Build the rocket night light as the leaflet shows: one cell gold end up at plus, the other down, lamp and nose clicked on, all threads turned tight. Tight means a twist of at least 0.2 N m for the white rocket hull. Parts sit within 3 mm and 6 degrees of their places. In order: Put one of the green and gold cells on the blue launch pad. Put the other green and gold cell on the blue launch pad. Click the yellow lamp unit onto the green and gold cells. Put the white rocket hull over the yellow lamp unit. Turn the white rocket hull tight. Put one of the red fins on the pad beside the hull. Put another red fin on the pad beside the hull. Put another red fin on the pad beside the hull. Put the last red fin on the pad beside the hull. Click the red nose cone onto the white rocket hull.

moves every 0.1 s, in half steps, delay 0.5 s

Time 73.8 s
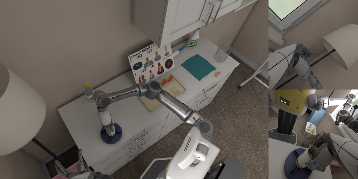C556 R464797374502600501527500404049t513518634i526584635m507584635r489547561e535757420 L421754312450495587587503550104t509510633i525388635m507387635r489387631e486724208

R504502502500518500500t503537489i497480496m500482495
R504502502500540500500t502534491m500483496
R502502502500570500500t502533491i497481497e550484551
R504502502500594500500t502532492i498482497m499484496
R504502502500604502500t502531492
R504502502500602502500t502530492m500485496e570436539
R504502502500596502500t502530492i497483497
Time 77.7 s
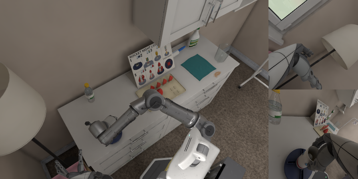C556 R465798373499600501554499584051t513516634i526584636m507584635r489547561e530721380 L421754312450495587587503550104t509510633i525388635m507387635r489387631e486724208

R502498502500478500500t499495500i499506500m500507500r500497507
R504498502500442500500t500498500i499503500m500503500r500497507
R504496502498412500500r500499506
R506496499498400500500r500500504
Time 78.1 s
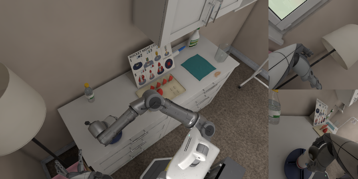C556 R465799373499600501555499583055t513514634i527586636m507586636r489547561e530721380 L420754312450495587587503550104t509510633i525388635m507387635r489387631e486724208

R504498500498398500500i500499500e547476567
R504498500500398500500
R504498502500398500500r500500501
R504498502498396500500e552510597
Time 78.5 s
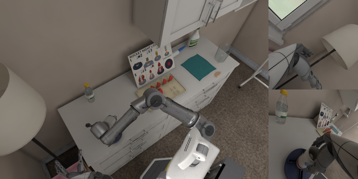C556 R464799374499600501538499593068t512509634i526593636m507593636r489544567e532719383 L420754312450495587587503550104t509510633i525388635m507387635r489387631e486724208

R504500502496396500500
R504498500496398500500e554532593
R504498502498398500500
R502498502498398502500e543534570
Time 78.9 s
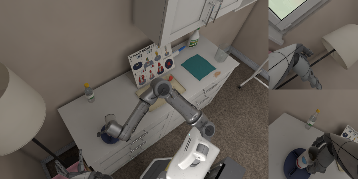C556 R465798374500600500465500594067t512509634i525592636m507593636r489544571e542713397 L421754312451495587587503550104t509510633i525388635m507387635r489387631e487724208

R502498502496400502500
R502498502496408500500
R500498502498416500500e504546534
R500496500498416502500e487600550
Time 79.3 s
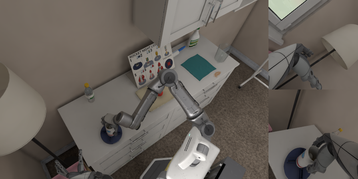C556 R465798373501600500406501535067t512509634i525592636m507593636r489543571e556719421 L421754312451495587587503550104t509510633i525388635m507387635r489387631e487724208

R500498502498412500500e473628547
R502500504496430500500
R504498498496464498500
hold
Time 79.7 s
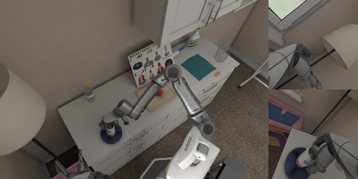C556 R465799374501600501406502465067t512509634i525592636m507593636r489543571e560725429 L421754312450495587587503550104t509510633i525388635m507387635r489387631e486724208

R504496498500500500500
hold
hold
R502500502500504500500t501504500i500497500m500496500
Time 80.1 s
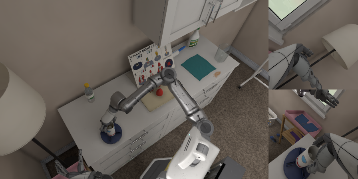C556 R464799374500600501435500424067t512509634i525592636m507593636r489543571e557742435 L420754312450495587587503550104t509510633i525388635m507387635r489387631e487724208

R502498500500506500500t501505500i500496500m500495500
R504498500500506500500t501505500i500496500m500495500
Rt501504500i500495500m500495500
R504498502500502500500t501504500i500495500m500495500
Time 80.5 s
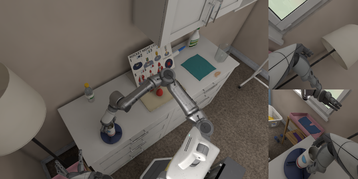C556 R465798373500600500438500421067t512509634i525592636m507593636r489543571e556743436 L421754312450495587587503550104t509510633i525388635m507387635r489387631e487724208

R502498502500502500500t501504501i500495500m500494500
R502498500500502500500t500501500i500499499m500499499
R504498500500504500500t500511499i499495499m500494498r500500498
R504498502500512500500t502522496i499490499m500490497r500500497
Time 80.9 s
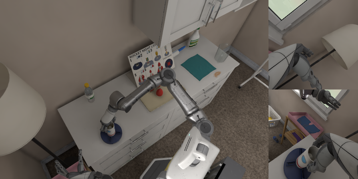C556 R465798374500600500436500423058t513514634i525588636m507588636r489543571e556742436 L421754312450495587587503550104t509510633i525388635m507387635r489387631e487724208

R504498502500524500500t502529493i499486498m499486496r500500497
R502498502500548502500t502528494i499486498r500500497
R502498500500572502500t502528493i498483497m499483496r500500497
R504498500500584502500t502528493m500484496r500500497
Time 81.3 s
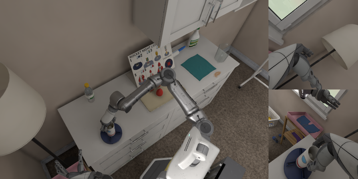C556 R464798373500600500435500424053t513515634i526585636m507585636r489543571e556742435 L421754312450495587587503550104t509510633i525388635m507387635r489387631e487724208

R504498500500590500500t502529493r500500497
R502498500500594500500t502529493r500501497e478466462
R502498500502596502500t502529493r500501497
R502498498502598502500t502529493r500501497
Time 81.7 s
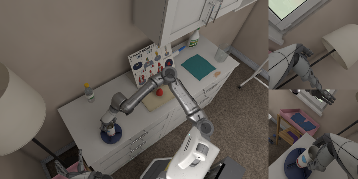C556 R465799374501600500417501445050t513518634i526585635m507585635r489544567e560733434 L421754312450495587587503550104t509510633i525388635m507387635r489387631e487724208

R502498500502600500500t502529493r500501498e444468425
R502498500502600500500t502530493i499485497
R502498500502600500500t502530493m499486496r500502499e440476408
R502498500502600500500t502530493i499486498
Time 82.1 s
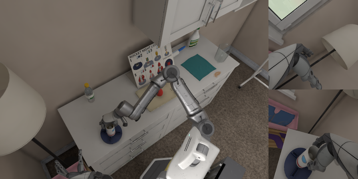C556 R465799374501600500400501499050t513517634i526584635m507584635r489544564e558726429 L420754312450495587587503550104t509510633i525388635m507387635r489387631e487724208

R502498500502600498500t502530493
R502498500502600498500t502531493m500487497e444510409
R502498500502600498500t502531493i498487498
R502498500502600498500t502531493e454510404
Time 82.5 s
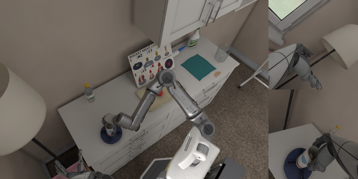C556 R465799374500600499425500566050t513517634i526583635m507583635r489545561e548720415 L421754312450495587587503550104t509510633i525388635m507387635r489387631e486724208

R502498500502600498500t502531493e458514406
R502498498502578500500t502531493
R502498500500538498500t502531493
Rt502531493
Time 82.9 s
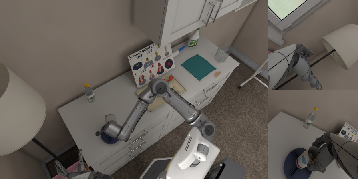C556 R465799374500600499489501599050t513516634i526582635m507583635r489547560e537719397 L421754312450495587587503550104t509510633i525388635m507387635r489387631e486724208

R502498500500502498500t502531493
Rt502531493
Rt502531493
R502498500500500500500t502531493
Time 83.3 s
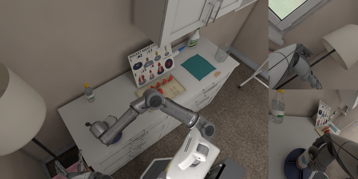C556 R465799373500600501556500583050t513517634i525583636m507583636r489547560e529722381 L420754312450495587587503550104t509510633i525388635m507387635r489387631e486724208

Rt502531493
Rt502531493
Rt502531493
Rt501519497i499492499m500492498
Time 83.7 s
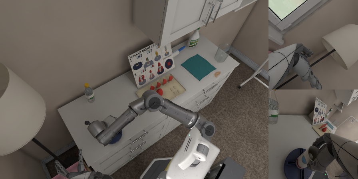C556 R465799373500600501558499582050t513516634i525583636m507583636r489547560e529723380 L421754312450495587587503550104t509510633i525388635m507387635r489387631e486724208

R502498502498504498500t500503500i500499500m500498500
R502498502498506498500t500499500i500501500m500501500
hold
Rt500501500i500501500m500501500
Rt500501500i500502500m500501500
R504500498498498500500t500498500i500504500m500504500
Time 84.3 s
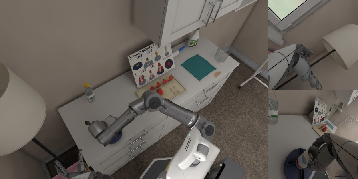C556 R465799373500600501558499582051t513516634i525583636m507583636r489547560e529722380 L421754312450495587587503550104t509510633i525388635m507387635r489387631e486724208

R504500498498496500500t499494500i500507500m500507500r500498504
R504498500500480500500r500499505e506490497
R504498500500444500500t500497500r500499506e524462500
R504496500500412500500t500501500r500499506
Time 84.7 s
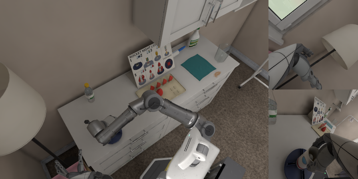C556 R464799374500600501560499580055t512513634i525584636m507585636r489547560e529723380 L420754312450495587587503550104t509510633i525388635m507387635r489387631e486724208

R506496499500400500500e543458548
R504498502498398500500m500500499r500498504e544476574
R504498502498398500500r500499502
R504498500498398500500
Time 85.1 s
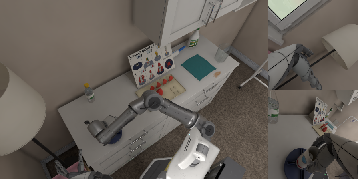C556 R464799374500600500555500584066t512509634i525591636m507591636r489545564e529722380 L420754312450495587587503550104t509510633i525388635m507387635r489387631e486724208

R504498500498398502500
R504498500496400502500e552518597
R504500502496400500500
R504500502498398500500e551534589
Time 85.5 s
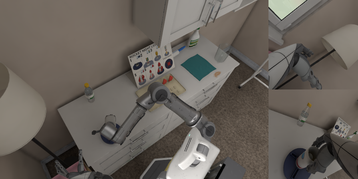C556 R465799374501600501489499599066t512509634i525592636m507592636r489544570e538713389 L421754312451495587587503550104t509510633i525388635m507387635r489387631e486724208

R502498502498398500500
R502498502496402500500
R502496504496412500500e526524541
R502496502496418502500
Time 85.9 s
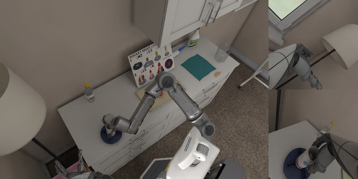C556 R465799373501600501424500565066t512510634i525592636m507592635r489543571e549713409 L421754312451495587587503550104t509510633i525388635m507387635r489387631e486724208

R500496502496420502500e498562540
R500498500498420500500e482618556
R502500504498430500500e475622547
R504498504496458498500
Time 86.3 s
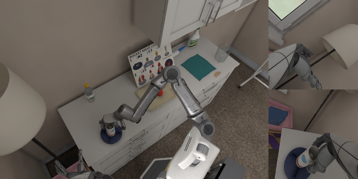C556 R465799373502600502400502496066t512510634i525592636m507592635r489543571e559720424 L421754312450495587587503550104t509510633i525388635m507387635r489387631e487724208

hold
hold
hold
R502500502500504500500t500502500i500498500m500498500
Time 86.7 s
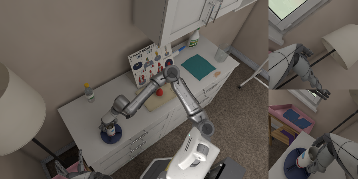C556 R465799373500600502420501440066t512510634i525592636m507592635r489543571e559733433 L421754312450495587587503550104t509510633i525388635m507387635r489387631e487724208

R500500502500506500500t501505500i500496500m500495500
R502498502500506500500i500496500
Rt501504500i500495500m500495500
R504498500500502502500t501504500i500495500m500495500
